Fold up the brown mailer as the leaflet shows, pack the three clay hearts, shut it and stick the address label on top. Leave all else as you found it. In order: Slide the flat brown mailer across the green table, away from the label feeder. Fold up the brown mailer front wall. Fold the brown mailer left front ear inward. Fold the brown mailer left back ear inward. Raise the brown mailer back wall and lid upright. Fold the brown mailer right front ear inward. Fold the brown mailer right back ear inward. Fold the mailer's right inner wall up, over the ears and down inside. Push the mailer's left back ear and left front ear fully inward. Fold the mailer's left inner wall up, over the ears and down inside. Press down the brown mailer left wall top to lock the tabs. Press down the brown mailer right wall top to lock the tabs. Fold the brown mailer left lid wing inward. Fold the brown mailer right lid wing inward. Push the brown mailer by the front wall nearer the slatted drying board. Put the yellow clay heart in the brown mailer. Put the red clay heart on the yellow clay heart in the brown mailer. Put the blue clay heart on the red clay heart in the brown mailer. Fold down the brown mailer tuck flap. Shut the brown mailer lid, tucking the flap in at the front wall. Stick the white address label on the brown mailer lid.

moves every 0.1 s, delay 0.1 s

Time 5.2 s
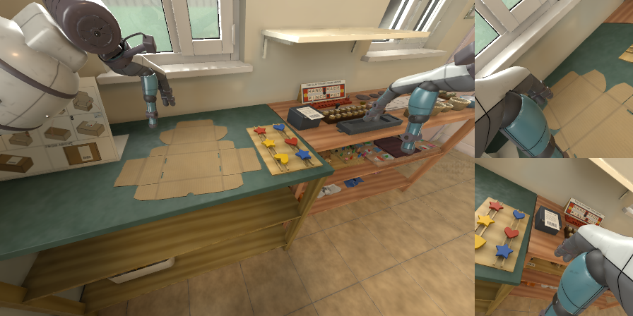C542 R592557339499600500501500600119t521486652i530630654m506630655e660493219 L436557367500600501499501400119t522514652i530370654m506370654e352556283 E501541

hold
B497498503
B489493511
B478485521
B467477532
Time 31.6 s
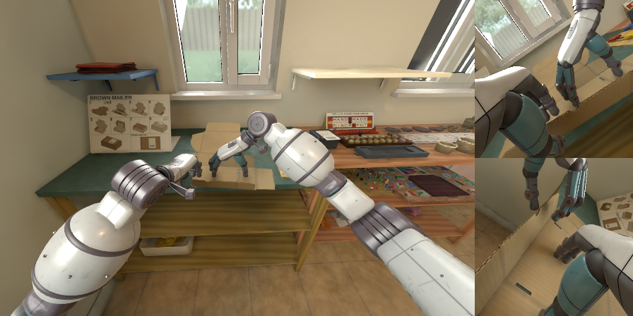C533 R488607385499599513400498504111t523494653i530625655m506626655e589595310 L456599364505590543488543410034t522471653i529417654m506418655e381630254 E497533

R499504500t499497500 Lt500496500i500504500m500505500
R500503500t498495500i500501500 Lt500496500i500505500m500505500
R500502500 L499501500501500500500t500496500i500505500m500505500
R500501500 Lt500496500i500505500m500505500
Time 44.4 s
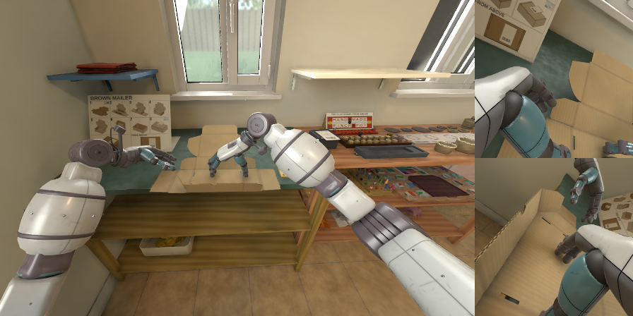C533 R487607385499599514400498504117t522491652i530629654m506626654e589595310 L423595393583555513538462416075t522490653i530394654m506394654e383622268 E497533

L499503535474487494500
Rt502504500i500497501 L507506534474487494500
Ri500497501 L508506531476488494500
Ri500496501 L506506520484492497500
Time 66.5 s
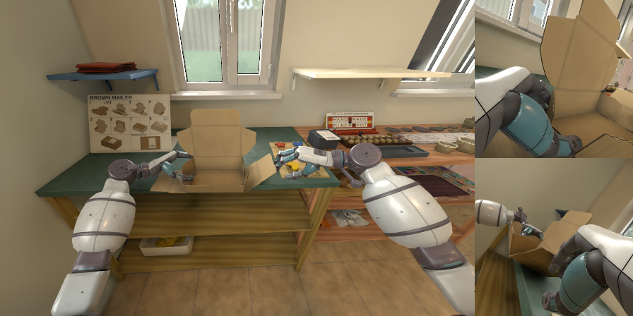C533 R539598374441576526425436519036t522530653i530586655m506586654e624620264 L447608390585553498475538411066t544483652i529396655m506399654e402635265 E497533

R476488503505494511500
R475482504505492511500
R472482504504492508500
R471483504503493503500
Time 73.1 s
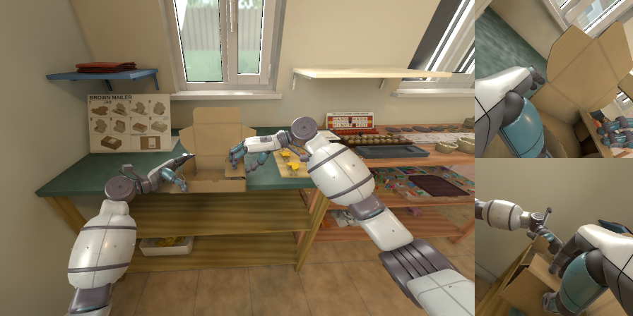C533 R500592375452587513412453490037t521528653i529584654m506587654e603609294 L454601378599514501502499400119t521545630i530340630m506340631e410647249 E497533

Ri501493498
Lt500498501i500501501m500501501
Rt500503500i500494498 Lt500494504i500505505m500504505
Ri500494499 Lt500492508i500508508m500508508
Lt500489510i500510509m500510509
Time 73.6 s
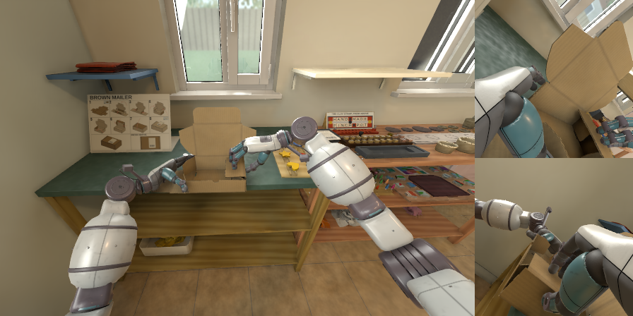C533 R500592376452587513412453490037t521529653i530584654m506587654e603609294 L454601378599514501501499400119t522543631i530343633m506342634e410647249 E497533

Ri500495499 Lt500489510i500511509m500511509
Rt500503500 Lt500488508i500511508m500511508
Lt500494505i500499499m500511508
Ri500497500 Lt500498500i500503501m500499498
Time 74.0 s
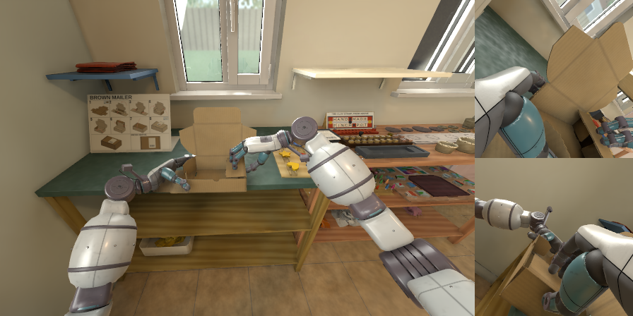C533 R500592375453587513412454490036t521529653i530583654m506587654e603609294 L454600378599514501502499400119t522535640i530352642m506356646e410647249 E497533

hold
Ri500499500 L502501500t499497502i500506504m500500499
Rt501503500i501500500 Lt499495504
Ri501501500
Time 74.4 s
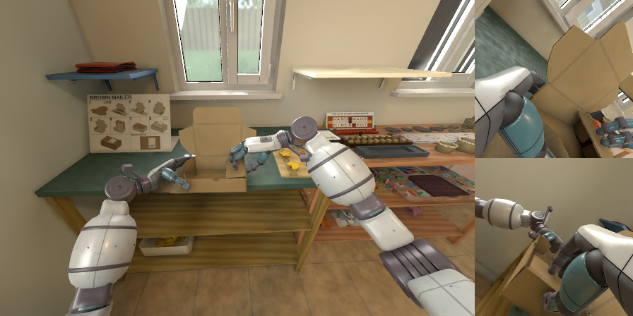C533 R500593375453587513412454490035t521529653i530582654m506587654e603609294 L454600378599514502502499400119t522535639i530352642m506355644e410647249 E497533

Ri500501500 Lt499497501m500501500
Ri500502500
Lt499499500
Ri500502501
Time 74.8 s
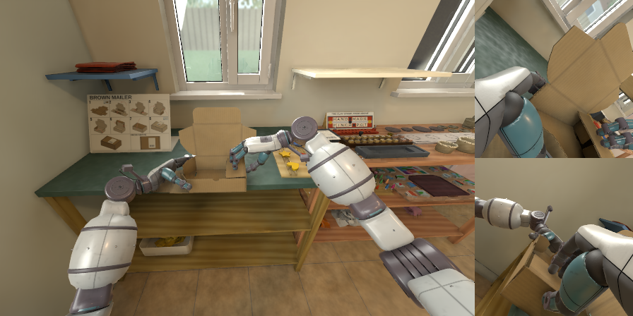C533 R500593375453587513412454490035t521530653i530584654m506587654e603609294 L454600379599514503503499400119t522532641i530352642m506356645e410647249 E497533

hold
Lt499501500
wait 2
Ri499500500 Lt500499500
hold
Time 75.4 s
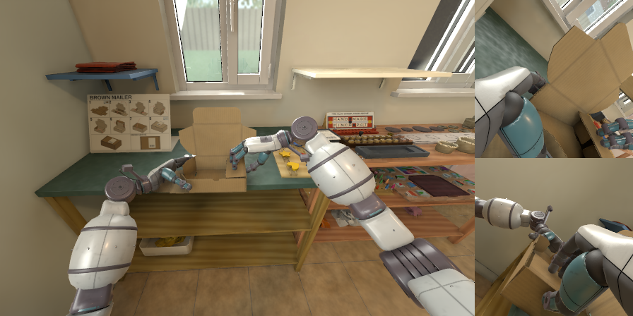C533 R500593375453587513412454490036t521530653i530586655m506587654e603609294 L454600379599514503503499400119t521533641i530353642m506356645e410647249 E497533

Ri499500499 Li500505502
Ri500500499 Lt499500500
hold
hold
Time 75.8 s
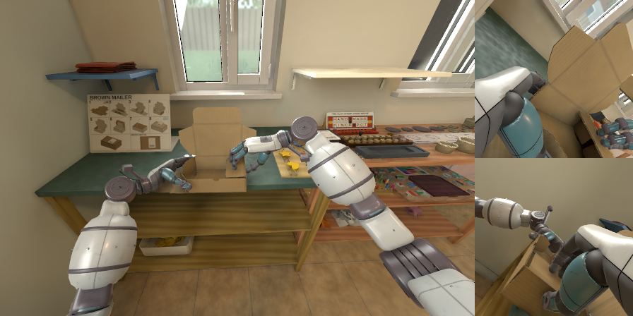C533 R500593375453587513412454490037t521530653i529587654m506587654e603609294 L454600379599514503503499400119t522533641i530353642m506356645e410647249 E497533

Rt501502499
hold
hold
Rt501501500i501500500 Li500505503
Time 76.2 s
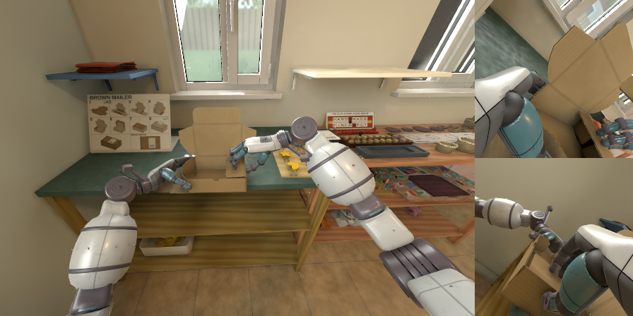C533 R500593375453587513412454490037t521530653i530587654m506587654e603609294 L454600378599514503503499400119t522533641i530353642m506356645e410647249 E497533

Rt501505500i500498500m500498500
hold
hold
Rt500505499
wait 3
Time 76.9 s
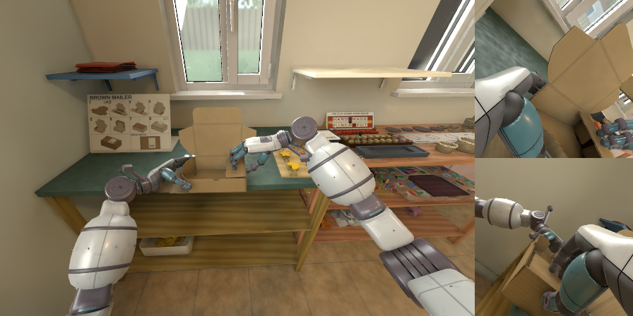C533 R500593375453587513412454490035t521530653i530587654m506585654e603609293 L454600379599514503503499400119t522533641i530353643m506356645e410647249 E497533

Rt501503500
R498504500499500497500
R497506499498501491500m500501500
R497507499498502486500i500499500
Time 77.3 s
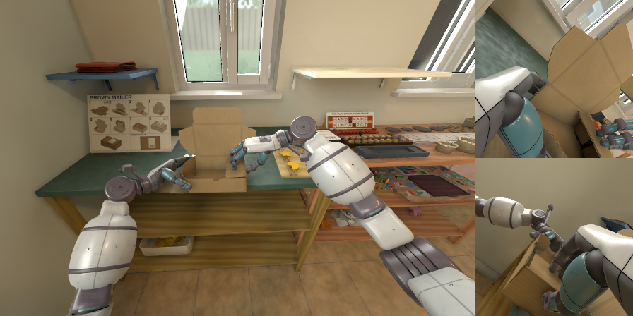C533 R500594375458590512409459491035t521531653i529587654m506585654e603607295 L454600378599514503503499400119t521533641i530354643m506356645e410647249 E497533

R497508500497502484500t501502500
R497509500497502483500t501501500
R496509500497502483500t500499500
R496508501496502484500i500501500 Lt500498501i499505503m500502501
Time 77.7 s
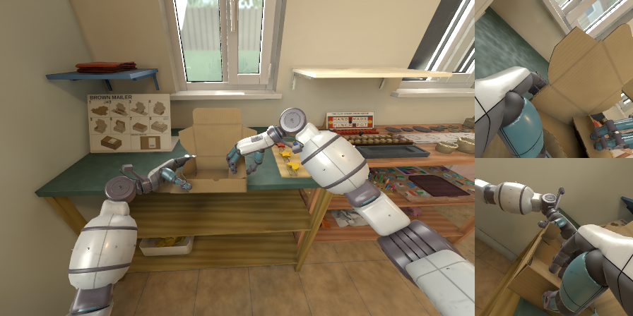C533 R500596375480598510402481495035t521531653i529586654m506586654e602598301 L454600378599514502503499400119t521533641i530355644m506356645e410647249 E497533

R496509501496501484500 L501501500500501500500
R497511502497501487500t500501500 Li499505502m500502501
R498513501498501491500t500504500i500499500 Lm500501501
R499512501t501506499i500498499
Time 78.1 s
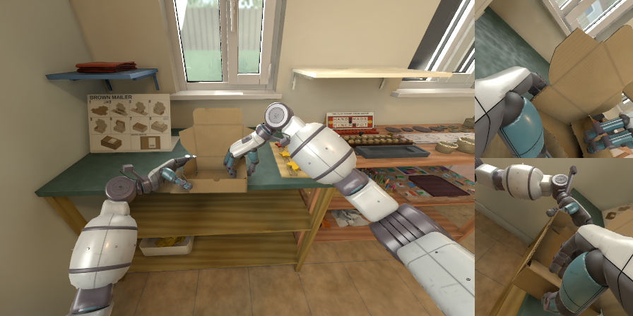C533 R499601375499600505400500497036t521530653i529586654m506586654e598593307 L454601378599514502502499400119t522531642i530357644m506358646e410647249 E497533

R500507500t501506499i500497500m500498500 Lt500498501
Lt500497501i499506503m500502501
Lt500496501m500503501
Rt500503500i501500500 Lt499496502i499508504m500504502
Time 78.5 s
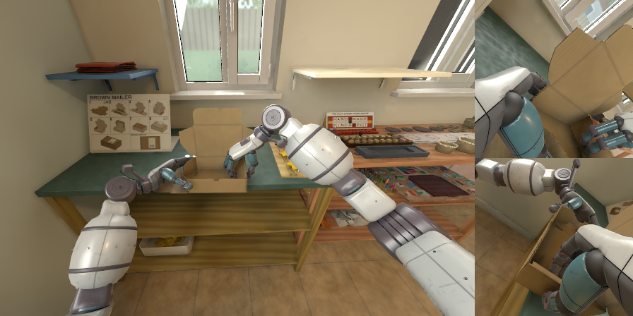C533 R499602375500600505400500497034t521531653i529585654m506585654e598593307 L454601378599514502502499400119t522528643i530357645m506359647e410647249 E497533

R499502500500500500500t500502500i500501500 Lt499496502i499508504m500504502
Ri500502500 Li499509504
Rt500501500m500501500 Lt499495502i499510504m500505502
Lt499494502i500509504m500505502
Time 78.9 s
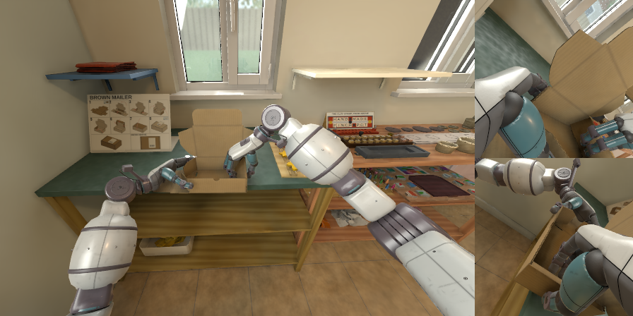C533 R499602375500600505400500497036t521530653i530586654m506585654e598593307 L454600378599514503503499400119t522525644i530361647m506361648e410647249 E497533

Lt500493502m500506502
Lt500493502i499508503m500506502
Lt500493503i499509504m500507502
R501502499t501510498i500495499m500497499 Li499510504m500508502
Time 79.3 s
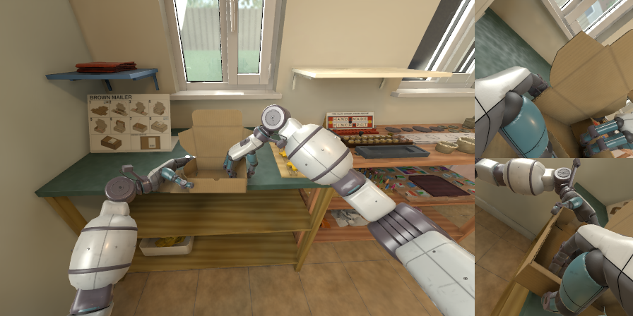C533 R499602375500600505400500497037t521529653i530587654m506586654e598593307 L454600378599514503503499400119t522523646i530361648m506362649e410647249 E497533

R503502497500502500500t501519496i500489498m500494499 Lt500492503i499511504
R504502496t501520495m500494498 Lt499491503m500508502
R503502498t502519496i500490498m500495499 Lt499490503i499512504
R502502499500500501500t503518495i500491498m500495499 Lt500489503m500509502
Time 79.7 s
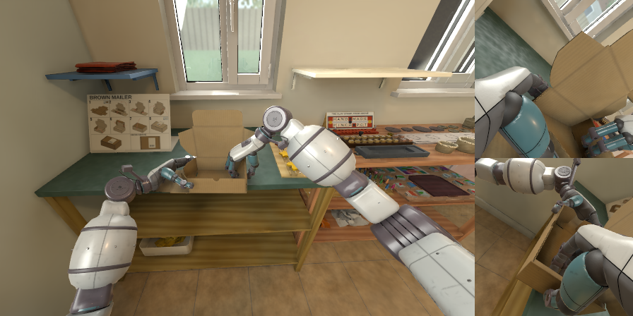C533 R501603374501600505400501499023t521537652i530580653m506580653e600594305 L454600378599514502502499400119t521523646i530362648m506363650e410647249 E497533

Rt503517495i500491497 Lt500491503i499510504m500508502
R500502500t503518495i500490497m500495499 Lt500493502i499509503
R501502500t503518495i500489497 Lt500494502
R502503500t503519494i499488497m500495498 Lt500495501i499508502
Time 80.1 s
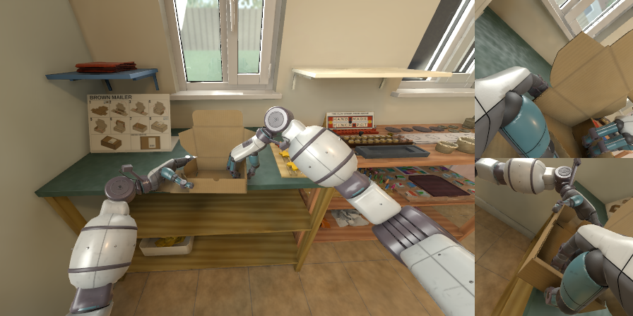C533 R502603374500600505400500499019t521539652i530579653m506579653e600594305 L454601378599514502502499400119t522523646i530362648m506362650e410647249 E497533

Rt503520494i499487497m501494498 Lt500496501i499507502m500507501
R502504500t503521494i499486496m501493498
R503504500t503522493i500485495 Lt500495502i499507503
R503505500t503522493m500492497 Lt500494502
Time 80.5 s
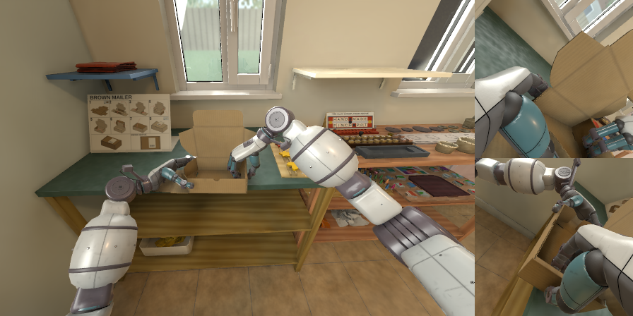C533 R502603374500600506400500499018t521541652i530579654m506579654e601594305 L454601378599514502502500400119t522523646i530362648m506363650e410647249 E497533

R503506500t504522492i500484495m500492497 Lt500493502i498508503m500508502
hold
Rt504523492i499484495m500491497 Lt500494502i499507503m500507502
Rt504524491i499483494
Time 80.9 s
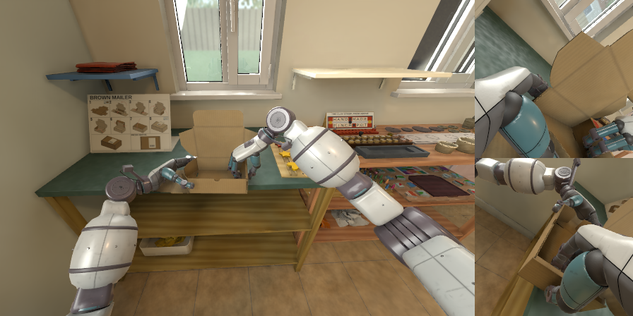C533 R503603374500600506400500499017t521541652i530579654m506578653e601594305 L454601378599514502502500400119t522523646i530361648m506362650e410647249 E497533

Lt500495501
Rt504526491i500482494 Lt500496501i499506502m500506501
Lt500497501i499505502m500505501
Lt500497501
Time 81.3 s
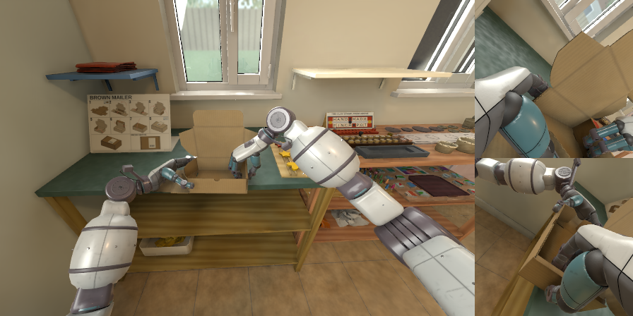C533 R503603374500600506400500499012t521544651i530575653m506575653e601594305 L454601378599514502502500400119t522523646i530361648m506362650e410647249 E497533

hold
Rt505525490i500484494m501491497
Lt500498501
Rt504523491
Li499504502m500504501
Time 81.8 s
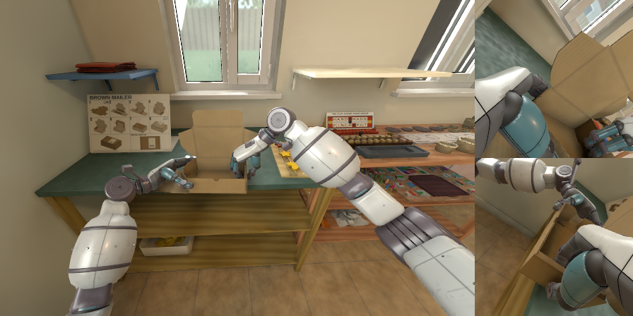C533 R504603374500600506400500499004t521547650i530571652m507571652e601594304 L454600378599514502502499400119t521524646i530360648m506362650e410647249 E497533

Lt499498500i499502500m500502500
Rt504523491i499487495m500493497 Lt500499500i500500499m500499500
Lt501500500
Lt500501500i500499500m500499500
Lt499501499i500499500m500500499
R499504500 Lt502502499i500498499m500499498
Lt502506496i500495496m500494495
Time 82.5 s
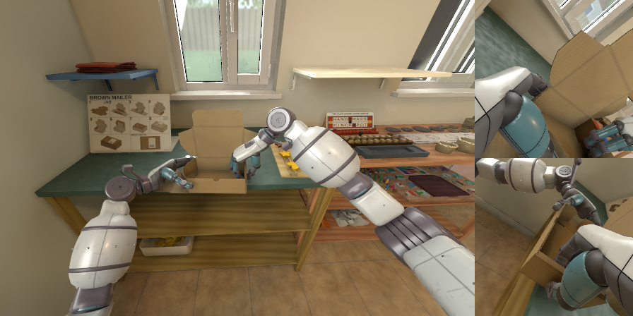C533 R503603374500600505400500499004t521548650i530571652m506572652e601594304 L454601378599514502502499400119t521525645i530358646m506360649e410647249 E497533

Lt498506496i500495495m500492493
Lt498503498i499497497m500495496
Lt499500500i499499500
L493500500m500500501
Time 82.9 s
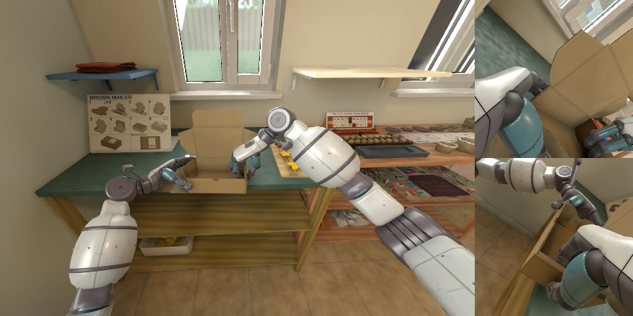C533 R503603374500600505400500499004t521548650i530572652m506572652e601594304 L454601378599514502502499400119t521530642i530354642m506353643e410647249 E497533

L484500499i500501501
L472500497500501500500
L462499494
L459490486499500499500
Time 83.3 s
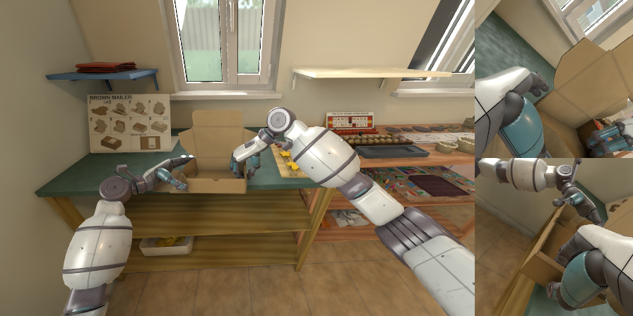C533 R503603374500600505400500499004t521548650i530572652m506572652e601594304 L444600377599514501501499400119t521530642i530354643m506353644e404645248 E497533

L463478474498500499500
L480462471493500498500
L500450478486500495500e480489503
L523450488484500494500e490489515
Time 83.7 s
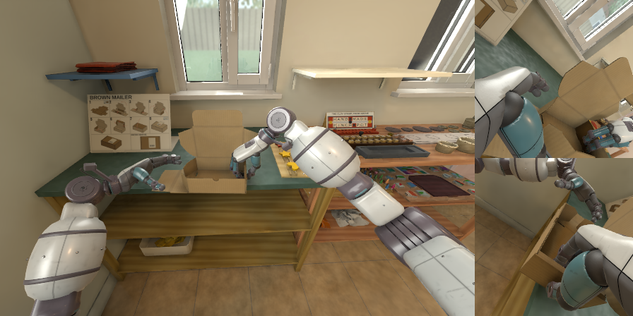C533 R503603374500600506400500499004t521548650i530572652m506572652e602594304 L435589367599512501502492400119t521530642i530354643m506353644e395643245 E497533

L540461494486500495500e501492518
Rt505521491m500492496 L553477498491500497500e513499516
L561491501e524505513
L565500502e530509511
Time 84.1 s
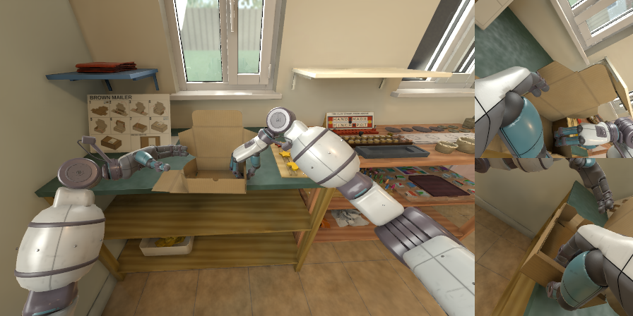C533 R503603374500600505400500499004t521548650i530572652m506572652e601594304 L452574365600506500501475403119t521530642i530354643m506353644e399642251 E497533

L566501502e533509510
L563502502
L560504503
L555506505
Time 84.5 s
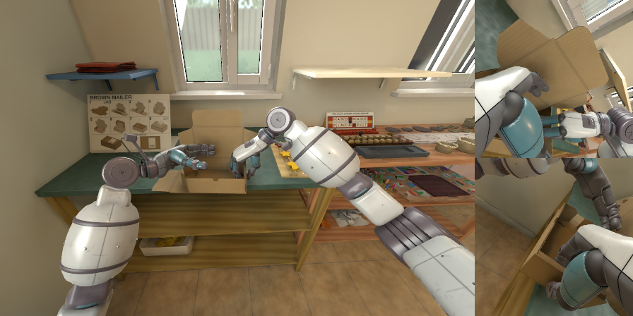C533 R503603374500600505400500499004t521548650i530572652m506572652e601594304 L479575366600506500501475403119t521530642i530354643m506353644e412645256 E497533

L551507506e517501508
L548508507e508498508
L546509507e509498509
L535507505e507498507
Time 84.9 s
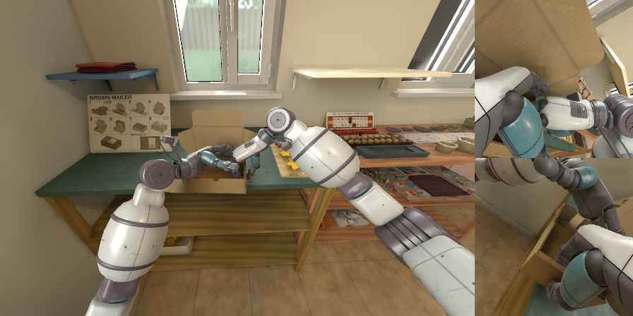C533 R503603374500600505400500499004t521548650i530572652m506572652e601594304 L500578368600506500501475403119t521530642i530354643m506353644e418644259 E497533

L517504502e502498503
Le498499500
hold
hold
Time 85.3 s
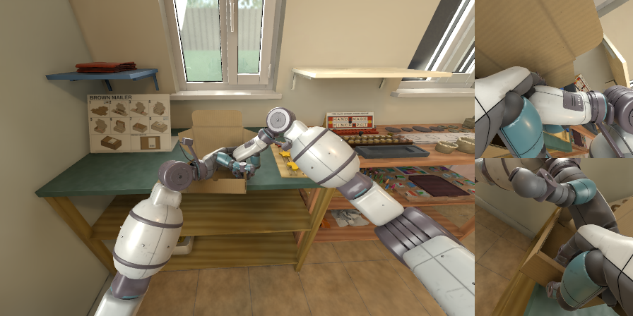C533 R503603374500600505400500499004t521548650i530572652m506572652e601594304 L507579369600506500501475403119t521530642i530354643m506353644e418644260 E497533

hold
L500500501
hold
L500500501
L499500501
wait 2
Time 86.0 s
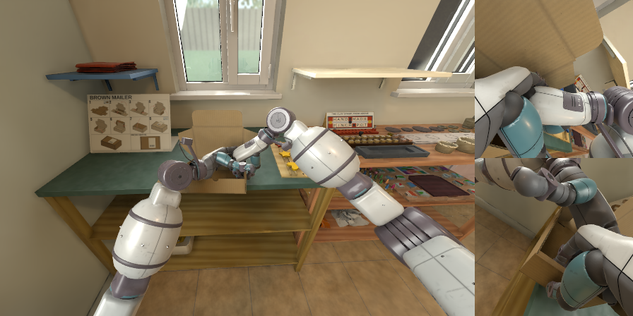C533 R503603374500600505400500499004t521548650i530572652m506572652e601594304 L507579369600506500501475403119t521530642i530354643m506353644e418644260 E497533

L499508498499502500500
Rt505520492m501491495 L498516496497503500500
R500505500 L498519498495502500500
R500507500 L499518500493500500500
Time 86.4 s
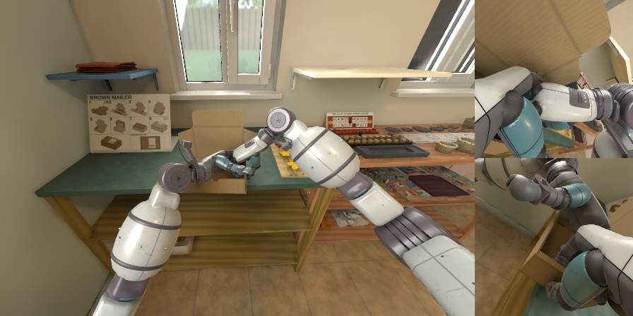C533 R503603374500600505400500499004t521548650i530572652m506572651e601594304 L506583368600505497499472404119t521530642i530354643m509354644e417645259 E497533

R500509500 L500520501490500500500
R500510500 L501523501488500500500m495499500
L501527502486500500500m490499500
R500510501 L501531502484500500500m486498500
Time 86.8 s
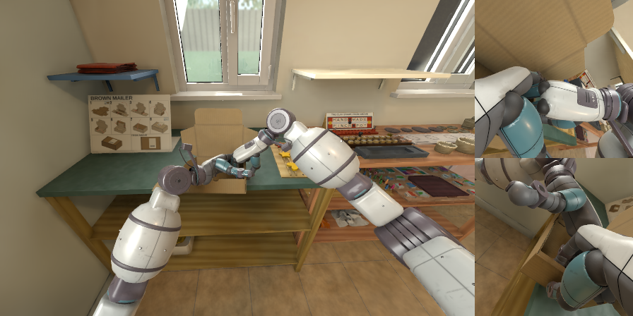C533 R503604375500600506400500499004t521548650i530572652m506572651e601595305 L506586369600505498499468405119t521530642i537356644m523356644e417645259 E497533

L501530503i497499499m481498499
Li493498499m476497500
Li491497498m473497499
Rt504523491i500486495m500495499 Li489496498m470496499
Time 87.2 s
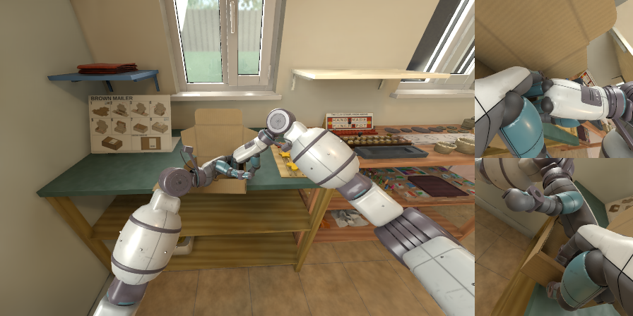C533 R503604375500600506400500499004t521548650i530572652m506572652e601595305 L506587369600507498500470404119t521530642i539357644m525357644e417646258 E497533

Rt503518493i500489496m500496499 Li488496498m467496499
Rt501506498i500496499m500498499 L501526504481501499500i487496498m465497499
Rt500499500i499500500m500500499 L501527504480501499500i487496497m462497498
L501527504480500498500i486497497m459498498
Rt501499500i500501500m500501500 Lm457498498
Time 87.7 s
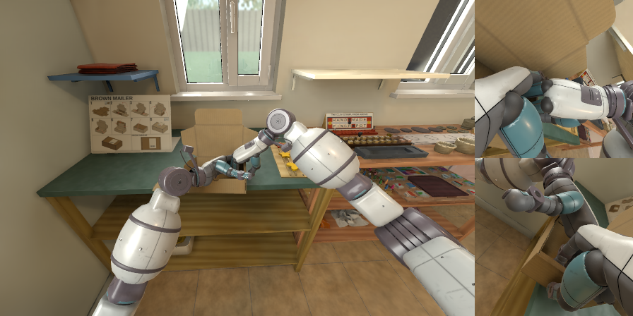C533 R503604375500600506400500499006t520546650i529573653m506573651e601596305 L506587369600507497499470405119t521530642i539356644m525356643e416645258 E497533

Li492498499
Rt501498500i501503500m500503500 L501526504i495498499m456498498
R500502504t501497500i500504500m500504500 L501520504484500498500
R500499504t501497500m500504500 L501513504488500498500i495498499
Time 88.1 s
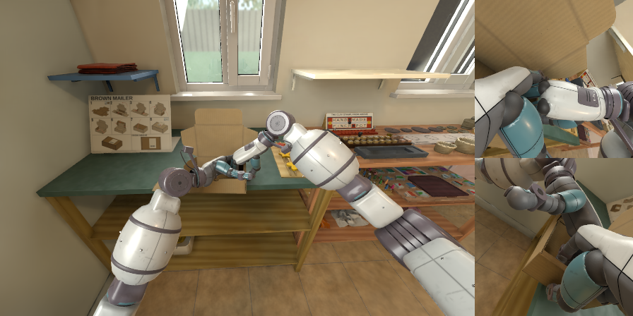C533 R503605374500600506400500499012t521544650i530576653m506576651e602596305 L506587368600507498500471404119t521530642i540356644m525356644e417646258 E497533

R500496503i500501500 L500505504492501498500m455498498
R500495503i500498500m501502500 L500500503494501498500
R499495502i500497499 L501496503496500498500i497499500m464498497
R500496502 L501494502498500498500m470500496
